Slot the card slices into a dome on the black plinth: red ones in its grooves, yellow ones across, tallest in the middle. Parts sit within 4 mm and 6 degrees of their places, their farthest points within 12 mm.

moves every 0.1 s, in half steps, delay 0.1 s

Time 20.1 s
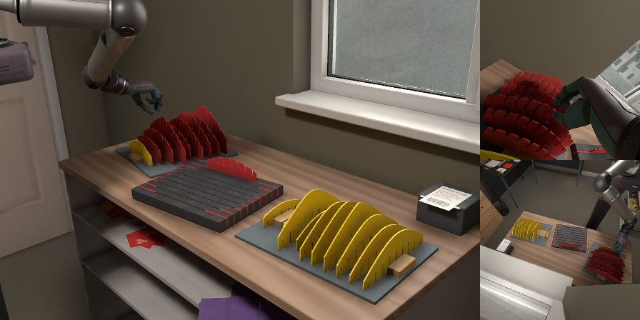C522 R424614662534591523576459551008t515535624i524559625m506558625r490540566l479539559e430530574

hold
hold
hold
hold
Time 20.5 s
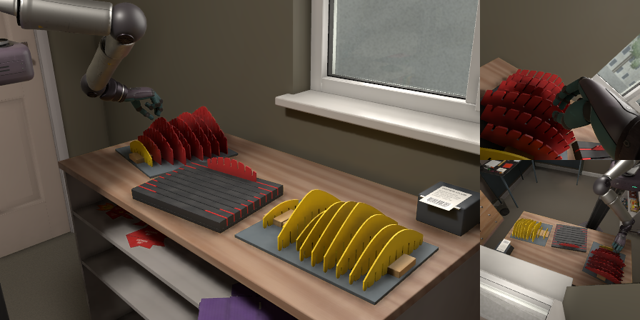C522 R424618661537590524575456549008t515535624i524559625m506558625r490540566l479539559e430533574

hold
R499508499
R497518500
R499536501500502500500
R499546501
R500554500
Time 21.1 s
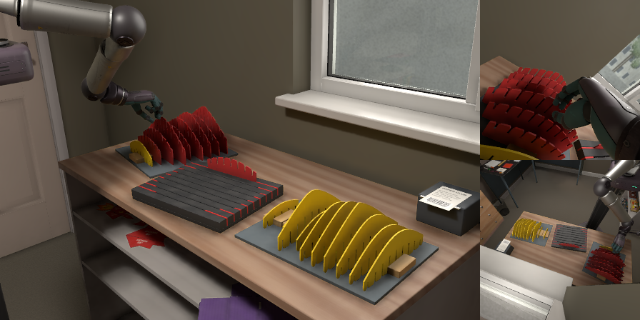C522 R424622661537590524576456549008t515535624i524559625m506558625r490540566l479539559e429535575

R499554499e487540507
R499546499
R497536497t500505500i500496500m500496500
R499522499
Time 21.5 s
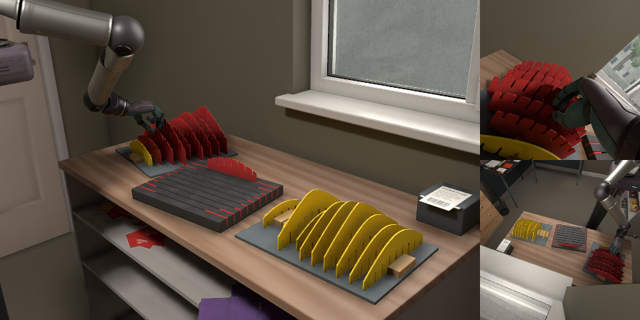C522 R424630661537590523576456549008t515535624i524559625m506558625r490540566l479539559e427541577

Rt500505500i500495500m500496500
Rt501500500i500495500m500501500
Rt501503499i499499499m500499499
Rt501508497i498497498m500496498r500501498l500500499
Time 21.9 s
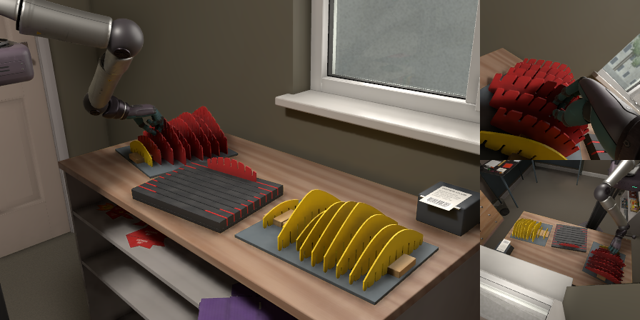C522 R424632661537590523576456549002t515539625i525555626m506556625r490540566l479539559e426543578

Rt501514495i498495497m499494497r500500497l501500497
Rt501514495i499493497m499493497
Rt502512495r500500497l501500497
Rr500500497l500500497
